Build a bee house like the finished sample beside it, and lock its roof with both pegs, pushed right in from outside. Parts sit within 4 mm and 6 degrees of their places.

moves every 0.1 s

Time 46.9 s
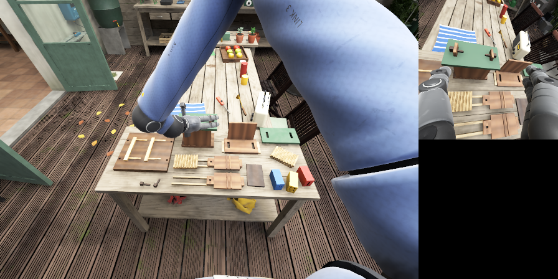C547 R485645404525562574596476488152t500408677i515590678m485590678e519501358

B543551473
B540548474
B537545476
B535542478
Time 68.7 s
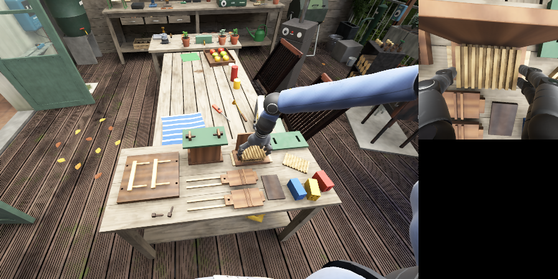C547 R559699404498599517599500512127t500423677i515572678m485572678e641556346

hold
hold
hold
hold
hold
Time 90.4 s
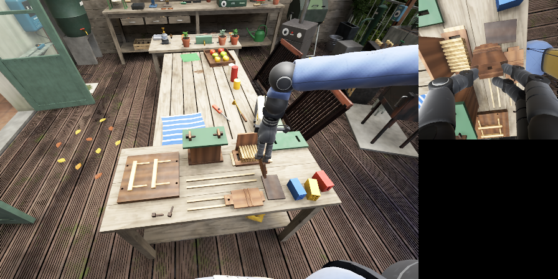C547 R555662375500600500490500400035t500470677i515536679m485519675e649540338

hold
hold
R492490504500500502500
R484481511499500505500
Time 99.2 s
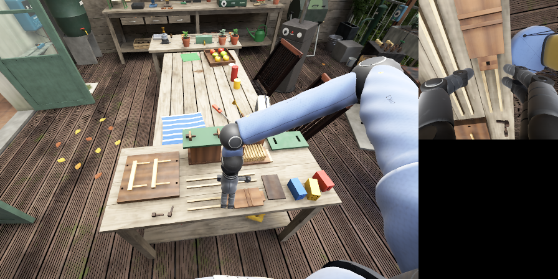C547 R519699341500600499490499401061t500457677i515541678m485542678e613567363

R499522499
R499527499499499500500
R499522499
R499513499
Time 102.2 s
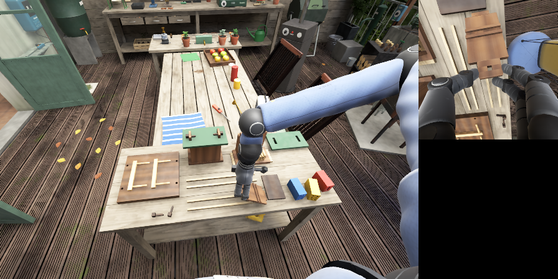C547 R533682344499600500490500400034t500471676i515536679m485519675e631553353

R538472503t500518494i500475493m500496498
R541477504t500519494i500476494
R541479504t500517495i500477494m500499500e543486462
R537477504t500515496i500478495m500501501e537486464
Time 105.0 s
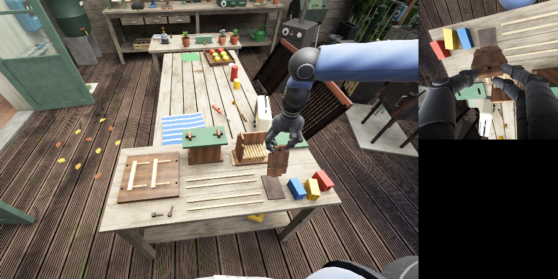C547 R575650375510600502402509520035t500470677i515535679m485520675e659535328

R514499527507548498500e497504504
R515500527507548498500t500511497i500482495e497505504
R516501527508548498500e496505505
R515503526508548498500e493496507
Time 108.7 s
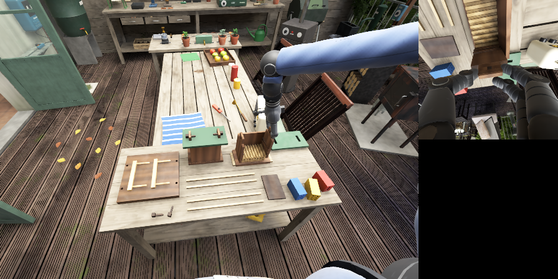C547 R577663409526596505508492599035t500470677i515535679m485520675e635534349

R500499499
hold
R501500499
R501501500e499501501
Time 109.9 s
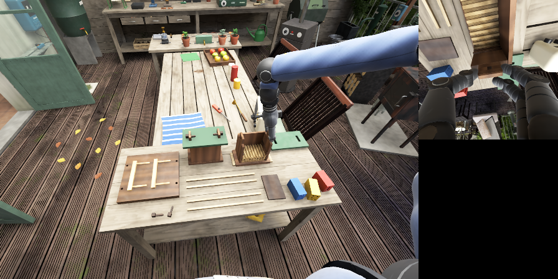C547 R577669409528596505509493599035t500470677i515535679m485520675e632536351

R499498499
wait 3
Rt500505499i500490498
Rt500499500i500499500
Rt500499500i500502500m500502500
R499499499t500498500i500503500m500503500
Rt500497500i500504500m500505500
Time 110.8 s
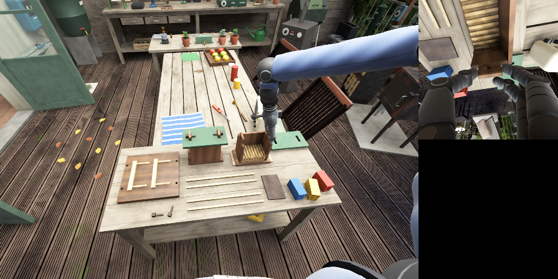C547 R577669410527596505509493599039t500468677i515537679m485521675e632536352

Rt500492499i500507499m500513501
Rt500491499i500506499m500515502
Rt500494499i500501499m500513502
Rt500498500i500498500
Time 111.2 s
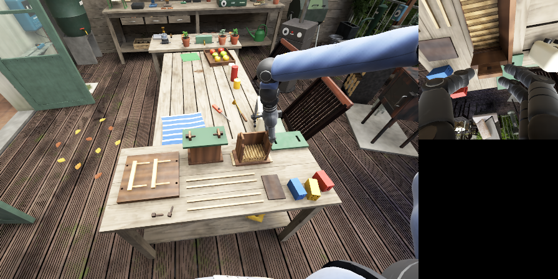C547 R577669410527596505509493599058t500459676i515543678m485535677e632536352

Ri500497500m500504501
R499492499
R499481499
R499473499e502484496
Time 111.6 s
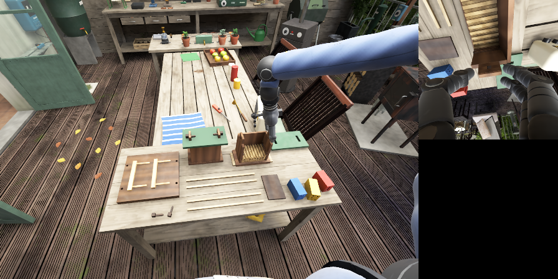C547 R577666410527596505509493599058t500459676i515540678m485539678e632535351

R499473498e496475498
R499480498e495478499
Re497490500
R499498499
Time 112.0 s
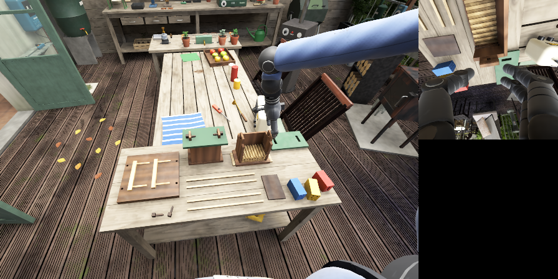C547 R577659409527596505509493599058t500459676i515540678m485539678e631527350

hold
hold
hold
hold
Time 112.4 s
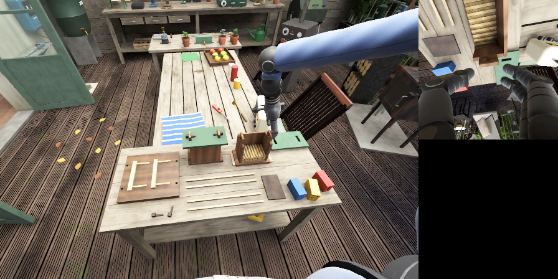C547 R577659409527596505509493599058t500459676i515540678m485539678e631526350

hold
R499498494501491501500t500496500i500504500m500505500
R500498488501480502500t500487500i500512500m500513500
R501497480501469502500t500479500i500520500m500521500
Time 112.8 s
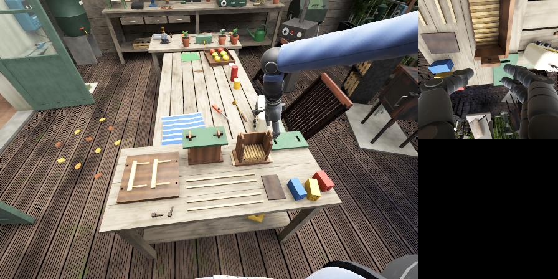C547 R577659407525596509495492600066t500455677i515544678m485543678e635526347

R501497476501461502500t500474500i500525500m500526500e535499472
R500498473500455499500t500474500i500527500m500527500e533499472
R499498472500452496500t500472500i500525500m500523500e530500473
R498499471499451493500t500483500m500520499e528502475
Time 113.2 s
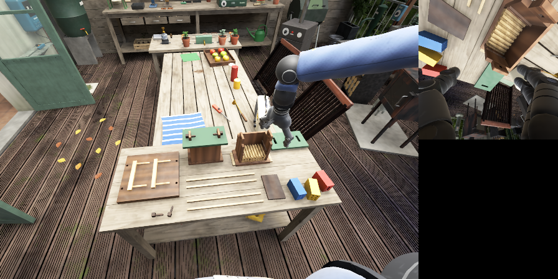C547 R577658398516596523438492578129t500423677i515575679m485574679e648525337

R499499472500451492500t500490500i500512499e526503475
R499500472500452490500t500495499e525505476
R499501472500454489500m500502500e523506477
R499506472499454488500t500499500e520509480
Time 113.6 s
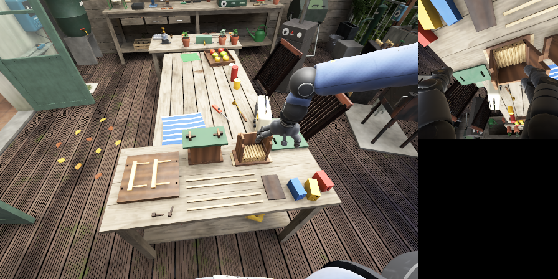C547 R577659387510594532402504520152t500412677i515586678m485586678e657526328

R499512473497454487500e517510484
R499519474494454487500e510512491
R499527474491454487500e505512497
R498534476488455488500e500513504
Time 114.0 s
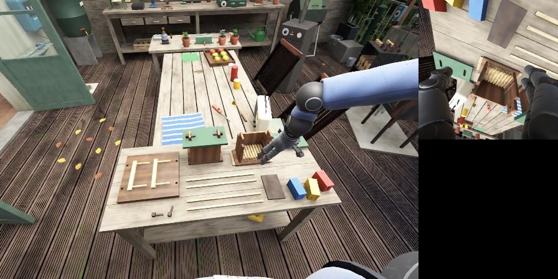C547 R576667376506595530413520454152t500412677i515586678m485587678e660529325

R499539477485456489500e493513512
R498542477484457491500e488514517
R499544476483456493500e487515518
R499541478485460496500e492524513
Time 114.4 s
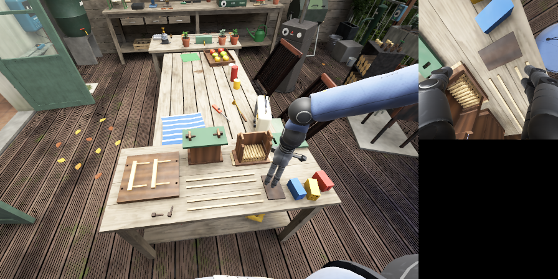C547 R576685366506599512461513409152t500412677i515586678m485587678e655535332

R499537482488466498500e498533507
R499531486491476499500e502537502
R499526492495487500500e504536499
R499517497499495500500e506527496
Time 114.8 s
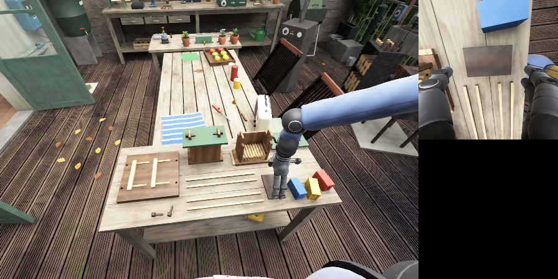C547 R576698360505600500497500400152t500412677i515586678m485587678e654547335

R499506499500499500500e504514497
Re503506497
R499498499
hold
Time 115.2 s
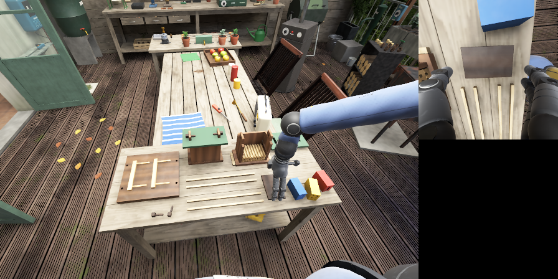C547 R576701360505600499498500400152t500412677i515586678m485587678e655551334

hold
R500511499e503513498
R500522498e506527495
R500526498e506534493
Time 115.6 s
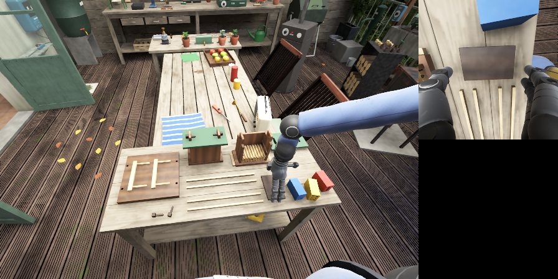C547 R576706360505600499498499400152t500412677i515586678m485587678e655557334

R500522499e506531492
R499511499
hold
hold
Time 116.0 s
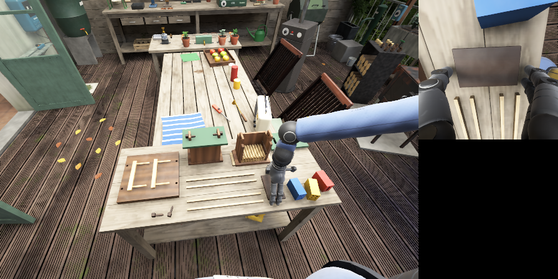C547 R576712360505600499498499400152t500412677i515586678m485587678e656564332

R499499499
hold
hold
R500498500
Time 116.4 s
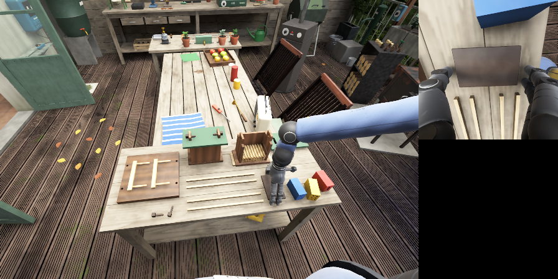C547 R577712360505600500498500400152t500412677i515586678m485587678e656564332

R499499500
R499499500
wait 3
Rt500505500i500495500m500495500
hold
Ri500495500m500495500
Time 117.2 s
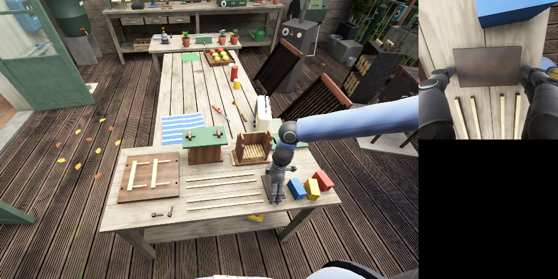C547 R577712361505600499498500400145t500416677i515582678m485584678e656564332

Rt500503500i500495500m500494500
Ri500495500
Rt500503500i500495500m500494501
Rt500503500i500496500m500493501
Ri500496500
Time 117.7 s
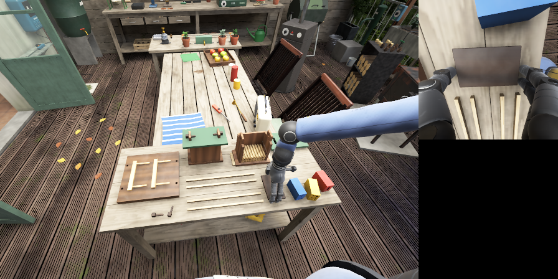C547 R577712361505600499498499400135t500420677i515575678m485579678e656564332

Rt500498500i500501500
Rt500502501i500498501m500497501
Rt500510502i500493501m500492502
Rt500517503i500487502m500487503
Rt500517503i500487502m500484503
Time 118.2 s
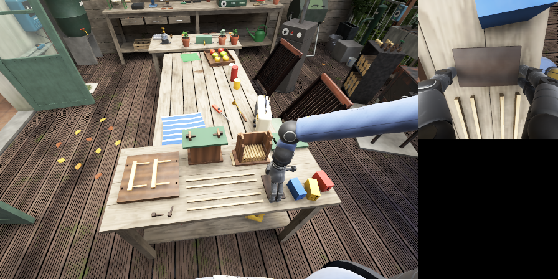C547 R577712361505600499498499400131t500422678i515574679m485577678e656564332

Rt500517502i500485501m500483502
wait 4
R499486499
R499472499502498500500
R496462501505489500500t500517501i500487501m500486501
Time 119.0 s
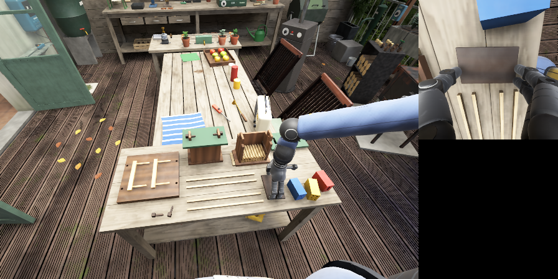C547 R577707360505600500499500400107t500434679i515562679m485565679e658562330

R493460502508478500500t500510499i500492500m500492500
R490469504511467499500t500509499i500492500m500492500e512485487
R491482504511468498500t500492498i500498499m500498499
R494494502506482498500t500495498i500497499m500498499
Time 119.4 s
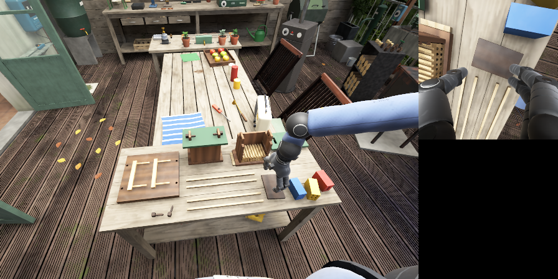C547 R573694363503599515537513408090t500443678i515554679m485556679e662556326

R497498500502495499500t500499499i500497499m500497499
Rt500506499i500496499
Rt500507500i500495500m500496500
Rt500505500i500495500m500495500
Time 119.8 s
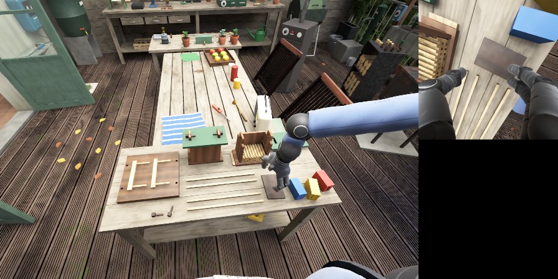C547 R573694363503598517542515410087t500443677i515551678m485553678e662556326

Rt500504500i500495500m500495500
Rt500504500i500495500m500495500
Rt500505500i500495500m500495500
Rt500505500i500495500m500495500
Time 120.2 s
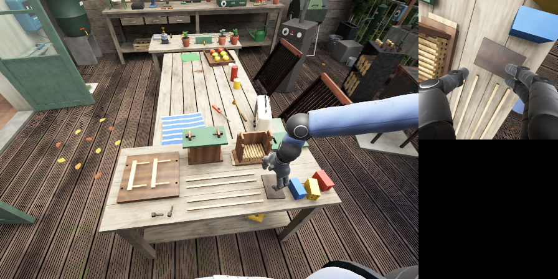C547 R573694363503598517542515410076t500448677i515545678m485548678e662556326

Rt500505500i500495500m500495500
Rt500505500i500495500m500495500
Rt500505500i500495500m500495500
Rt500505500i500495500m500495500
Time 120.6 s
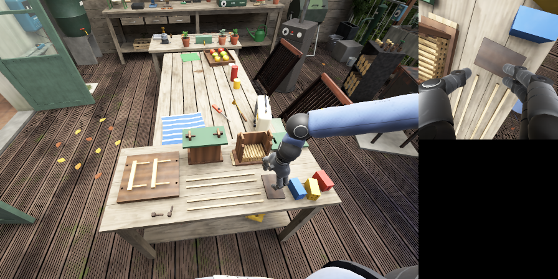C547 R573694363503598517541515410065t500454677i515539678m485542678e662556326

Rt500505500i500495500m500495500
Rt500505500i500495500m500494500
Rt500505500i500495500m500494500
Rt500505500i500495500m500494500
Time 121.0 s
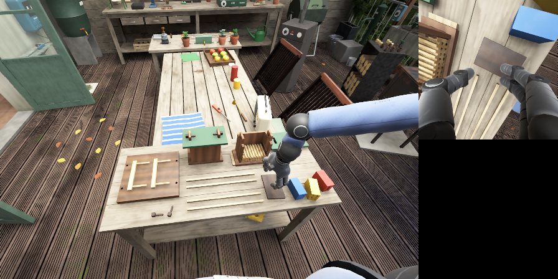C547 R573694363503598517541515410053t500459677i515534678m485536678e662556326

Rt500505500i500495500m500494500
Rt500505500i500495500m500494500
Rt500505500i500495500m500494500
Rt500506500i500495500m500494500
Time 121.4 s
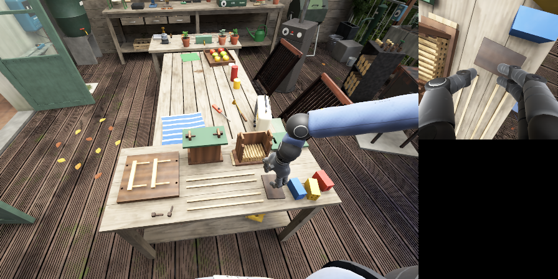C547 R573694363503598517541515410041t500465677i515528678m485529678e662556326

Rt500505500i500495500m500494500
Rt500505500i500495500m500494500
Rt500505500i500495500m500494500
Rt500505500i500495500m500494500
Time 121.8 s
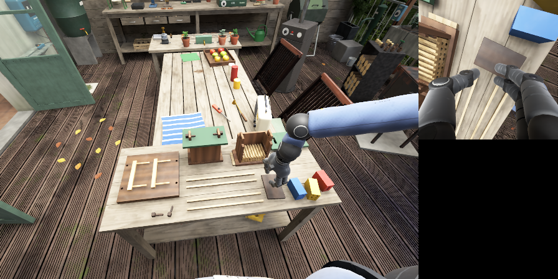C547 R573694363503598517541515410029t500471677i515522678m485522678e662556326

Rt500505500i500495500m500494500
Rt500501500i500503500m500502500
R500500499499503500500t500491500i500513500m500514500
R501502498498507501500t500482500i500522500m500523500
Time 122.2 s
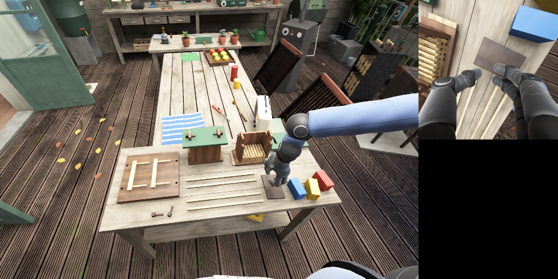C547 R573694363503599517540514409027t500473677i515523678m485522679e662556326

R502504498497510502500t500476500i500527500m500528500
R503504497496511502500t500473500i500528500m500528500
R502504497496511502500t500473500i500528500m500528500
R502504498497510501500t500473499i500528499m500528499
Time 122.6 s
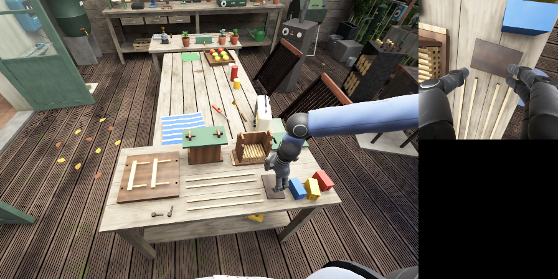C547 R574697362502599511526510404090t500443677i515555679m485555679e662557326

R502504498497510501500t500475499i500527499m500524499
R502503497496511501500t500478499i500523499m500519499
R502504497496511501500t500486500m500515500
R503504497496511501500t500493500m500509500
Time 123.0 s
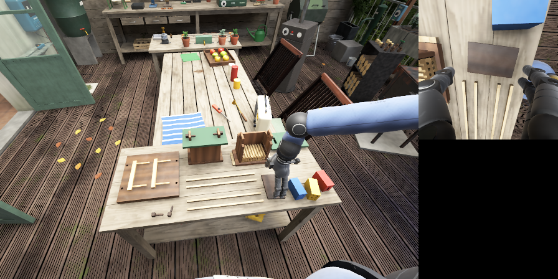C547 R575699362502600506510505401147t500415676i515585678m485582678e662558326

R502504497496510501500t500497500e499500501
R502503498497510500500e498501502
R501502499498507500500
hold
